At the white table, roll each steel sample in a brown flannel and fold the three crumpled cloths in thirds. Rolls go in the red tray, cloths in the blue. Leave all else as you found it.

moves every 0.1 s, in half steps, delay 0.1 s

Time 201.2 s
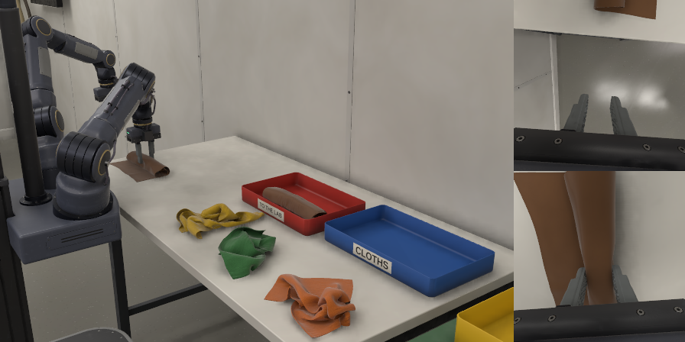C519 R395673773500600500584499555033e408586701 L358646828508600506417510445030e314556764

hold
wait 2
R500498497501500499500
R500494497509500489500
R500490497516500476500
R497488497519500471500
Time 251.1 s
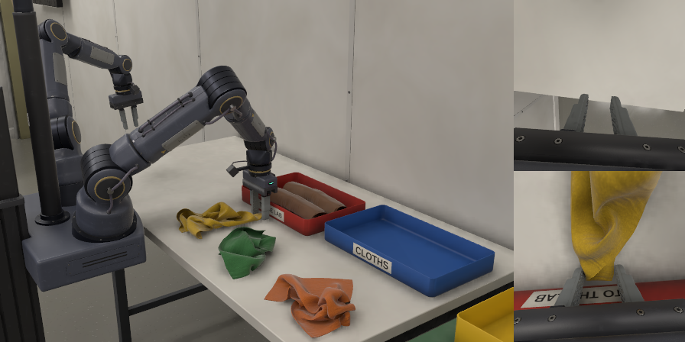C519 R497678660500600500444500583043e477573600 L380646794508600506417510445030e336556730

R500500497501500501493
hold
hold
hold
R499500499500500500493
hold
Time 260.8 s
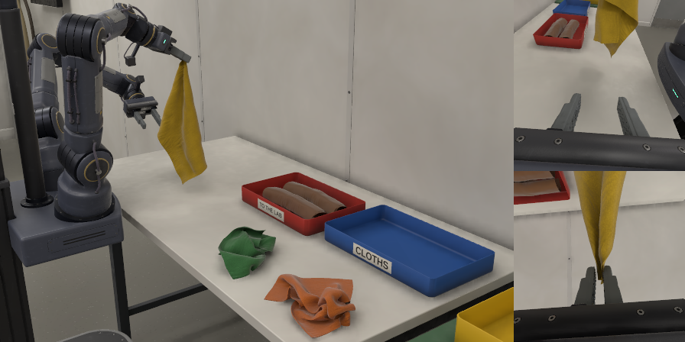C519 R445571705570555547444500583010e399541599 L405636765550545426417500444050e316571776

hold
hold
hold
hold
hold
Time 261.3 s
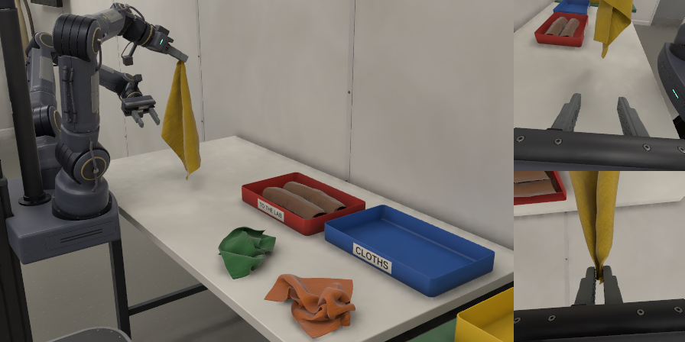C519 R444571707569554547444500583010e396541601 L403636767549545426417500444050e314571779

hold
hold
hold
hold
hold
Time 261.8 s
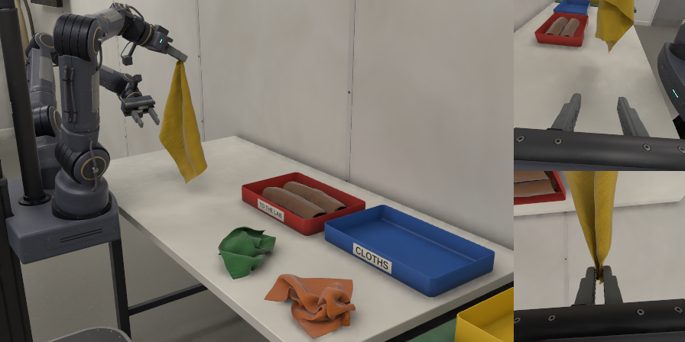C519 R443571707569554547444500583010e397541601 L403636767550545426417500444050e313571779

hold
hold
hold
hold
hold
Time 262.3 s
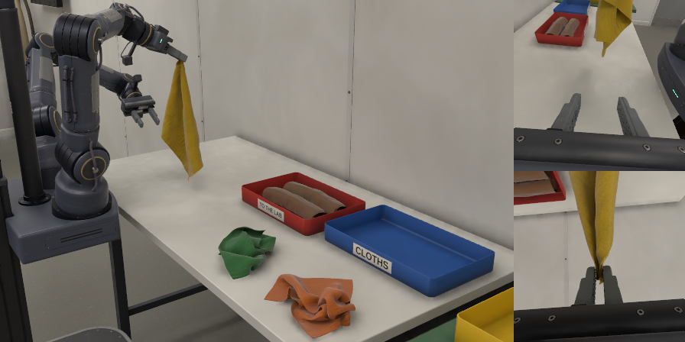C519 R443571707570554547444500583010e397541601 L403636767550545426417500444050e313571779

hold
hold
hold
hold
hold
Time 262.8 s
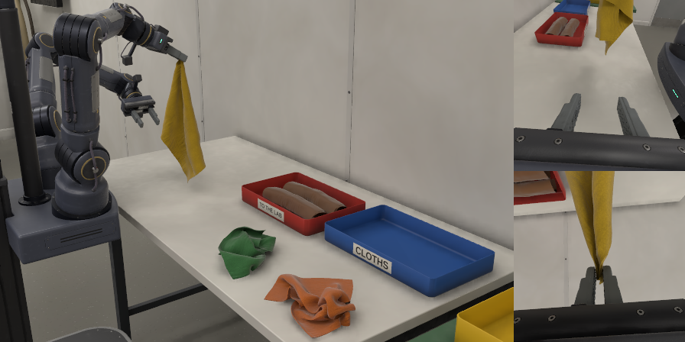C519 R443571707570554547444500583010e397541601 L403636767550545426417500444050e313571779

hold
hold
hold
hold
hold
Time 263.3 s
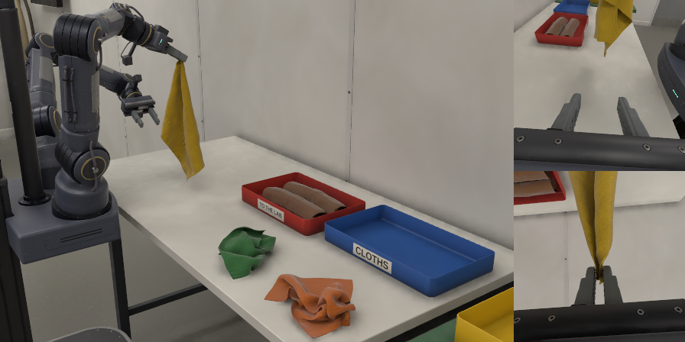C519 R443571707570554547444500583010e397541601 L403636767550545426417500444050e313571779

hold
hold
hold
hold
hold
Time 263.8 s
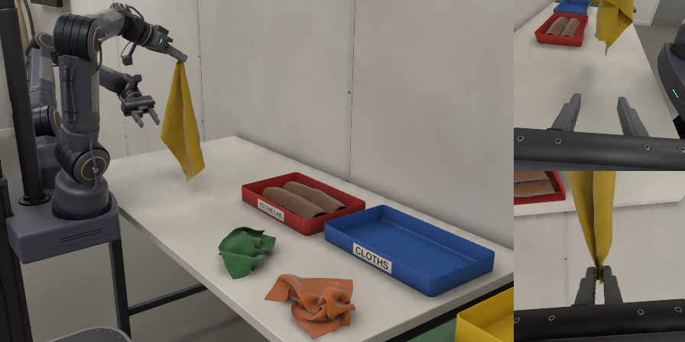C519 R443571707570554547444500583010e397541601 L403636767550545426417500444050e313571779

hold
hold
hold
hold
hold
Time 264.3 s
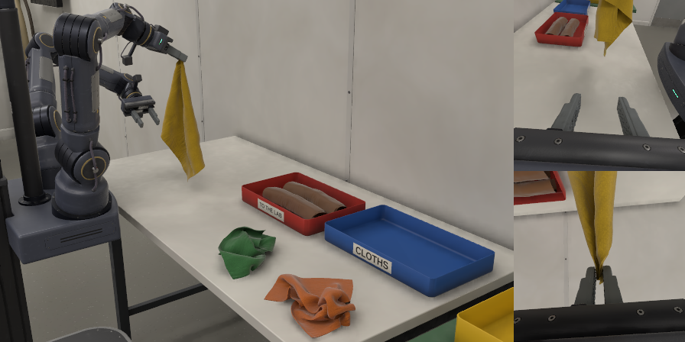C519 R443571707570554547444500583010e397541601 L403636767550545426417500444050e313571779

hold
hold
hold
hold
hold
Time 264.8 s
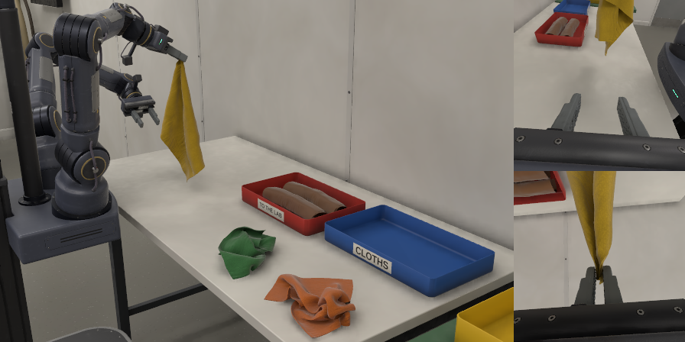C519 R443571707570554547444500583010e397541601 L403636767550545426417500444050e313571779

hold
hold
hold
hold
hold
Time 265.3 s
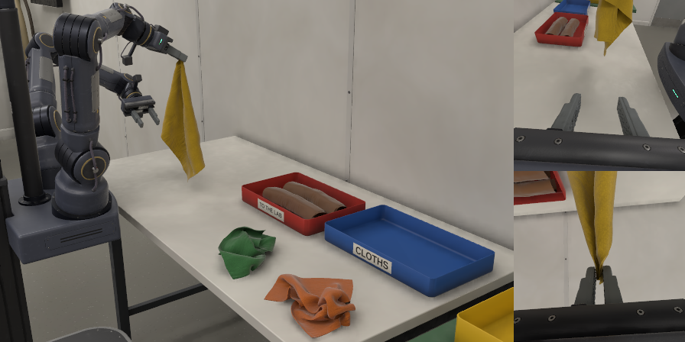C519 R443571707570554547444500583010e397541601 L403636767550545426417500444050e313571779

hold
hold
hold
hold
hold
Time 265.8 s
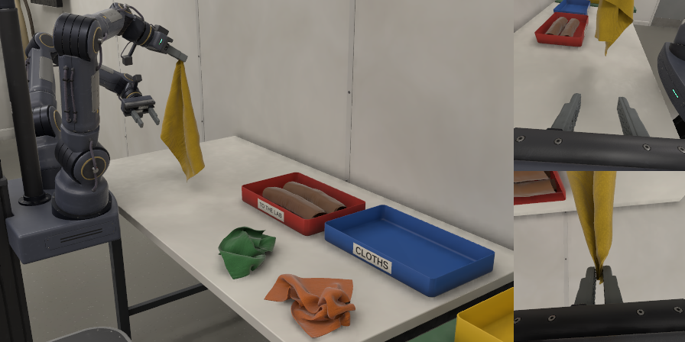C519 R443571707570554547444500583010e397541601 L403636767550545426417500444050e313571779

hold
hold
hold
hold
hold
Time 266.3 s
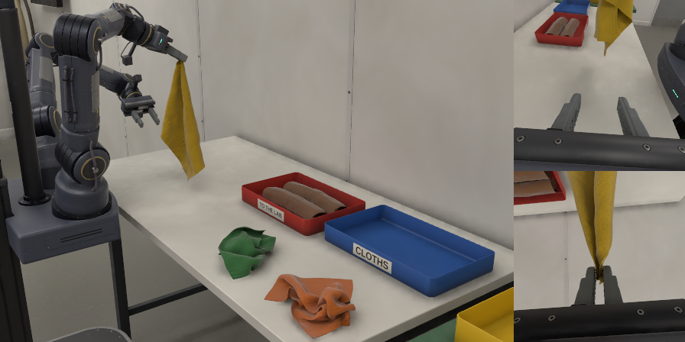C519 R443571707570554547444500583010e397541601 L403636767550545426417500444050e313571779

hold
hold
hold
hold
hold
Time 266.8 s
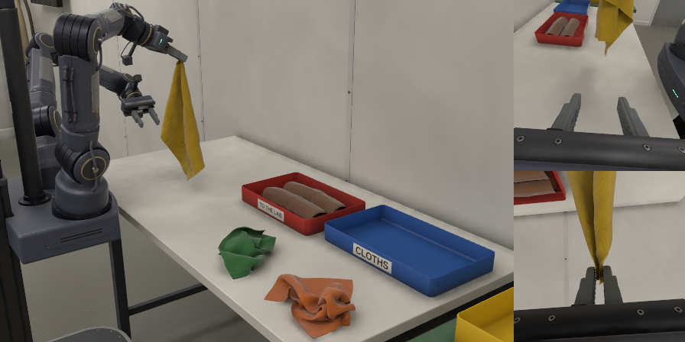C519 R443571707570554547444500583010e397541601 L403636767550545426417500444050e313571779

hold
hold
hold
hold
hold
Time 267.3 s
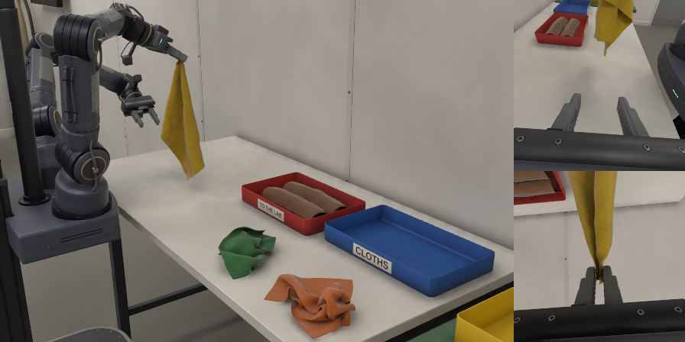C519 R443571707570554547444500583010e397541601 L403636767550545426417500444050e313571779

hold
hold
hold
hold
hold
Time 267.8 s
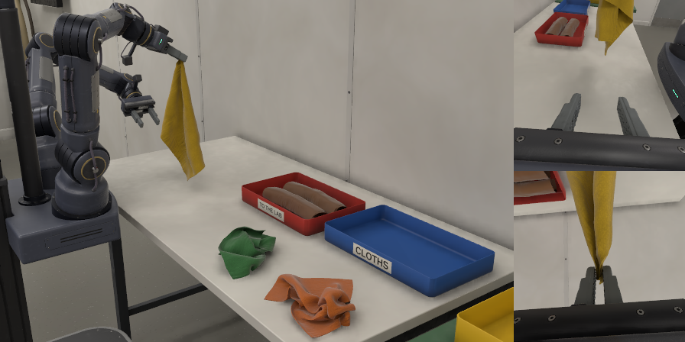C519 R443571707570554547444500583010e397541601 L403636767550545426417500444050e313571779

hold
hold
hold
hold
hold
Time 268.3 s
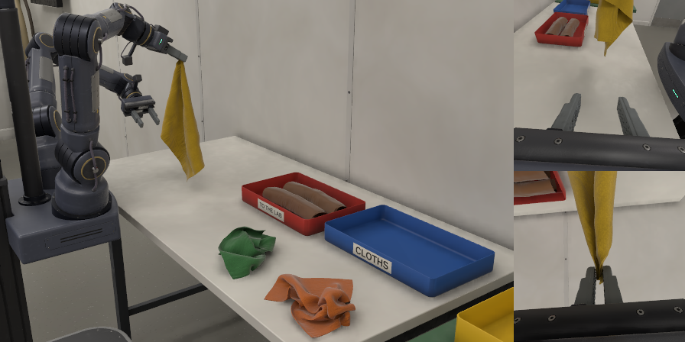C519 R443571707570554547444500583010e397541601 L403636767550545426417500444050e313571779

hold
hold
hold
hold
hold
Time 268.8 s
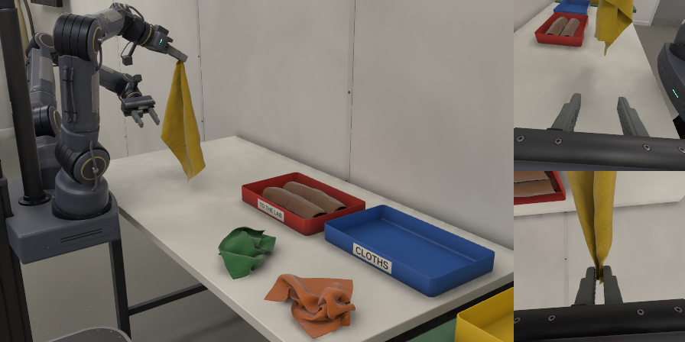C519 R443571707570554547444500583010e397541601 L403636767550545426417500444050e313571779

hold
hold
hold
hold
hold
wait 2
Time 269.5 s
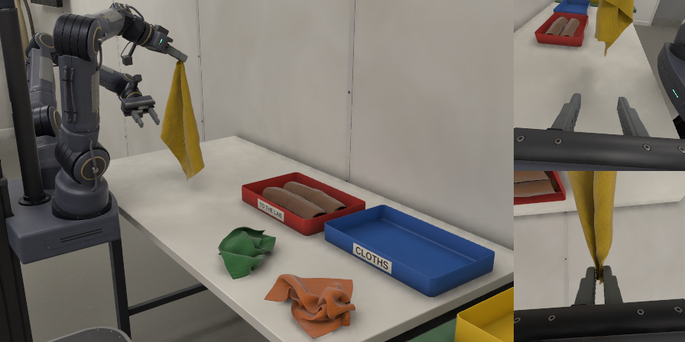C519 R443571707570554547444500583010e397541601 L403636767550545426417500444050e313571779

hold
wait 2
R504500507 L505498485500486500490
R511500517 L509498469500470500500
R512498521 L511496462500464500500
R512498521 L512496463501464499500
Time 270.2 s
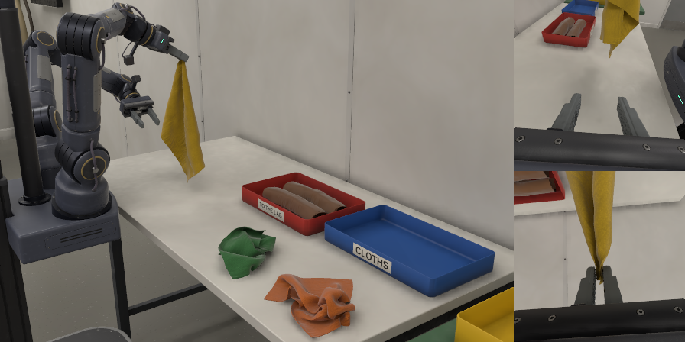C519 R445571709569555547444500583010e399541603 L404636765557545431423499436043e311568776

R512498521 L515498466501464499500
R512500521 L515498466500462500500
R511500520 L516498465500462500500
R512498519501502499500 L518498466500464500500
R514498520 L519498468500464500500
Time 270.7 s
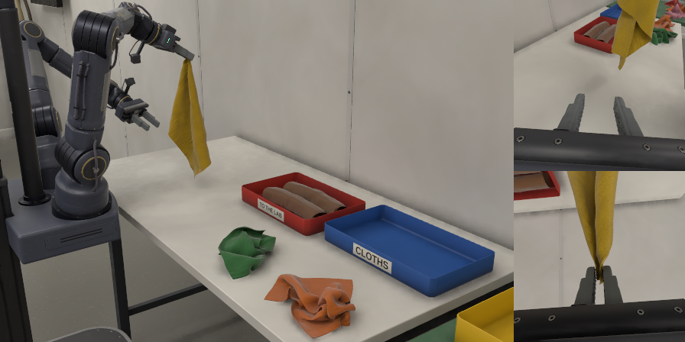C519 R448571716569555547444500583010e405541610 L408636756576545454448500414040e305559766

R514498520 L518498472500464500500
R508498514 L515498478501472499500
R504498510 L509500483500480500500
R503500509 L510502482500484500500
R505500509 L510502482500484500500e446644591
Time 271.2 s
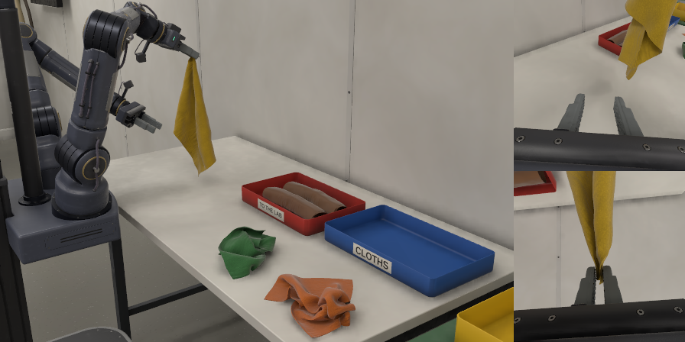C519 R451571720570554546445500583010e410541615 L413636750586545476473500404040e300562766

R507498510 L509500480500484500500e460692602
R508498514 L513498482501476501500e508686592
R511498517 L520498478501470501500e559638573
R515498519 L526498475500468500500e599586555
R515498519 L529498472500468500500e624544542
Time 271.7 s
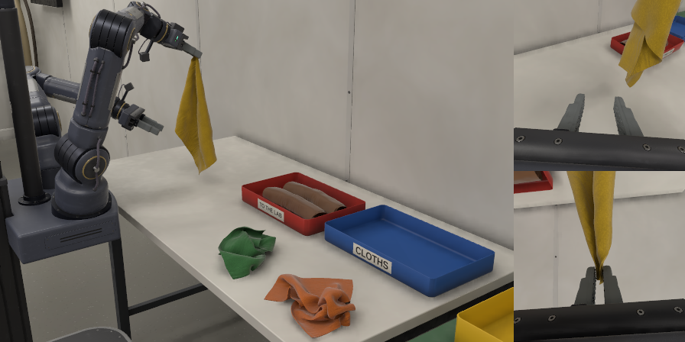C519 R453571725570554546445500583010e413542619 L416636745588546492491500400040e298602789

R512498519 L529500472500468500500e641516529
R511498517 L526500472500468500500e648496513
R512498519 L526500472500468500500e653482498
R514498517 L529500472501470501500e655482482
R514500517 L530500474501470501500
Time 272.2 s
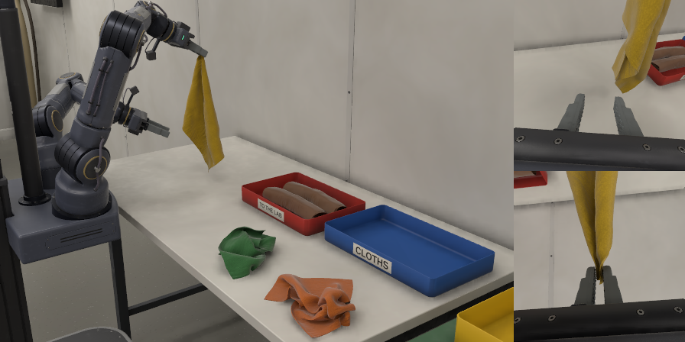C519 R457571730570554546445500583010e417543625 L424636738587546517520499402040e334607795

R512498519 L530500471501468499500
R512498519 L530502471501468499500
R512498519 L532502472501470501500e615470435
R512498519 L535502472501470501500e599458427
R510498513 L526500478500476500500e569464439
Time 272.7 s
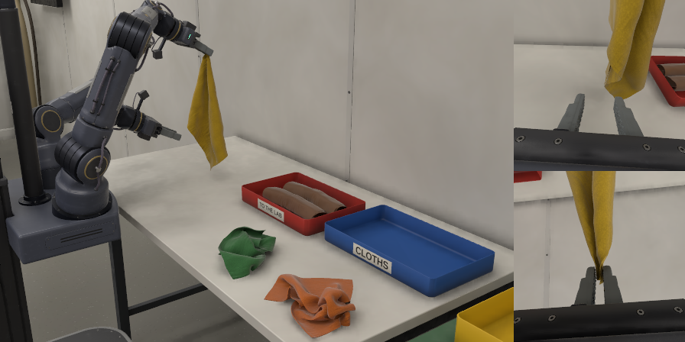C519 R461571736570554546445500583010e420545630 L432637731579546541546500411040e370601782

R504498507 L513498485500486500500
hold
L497500500
hold
hold
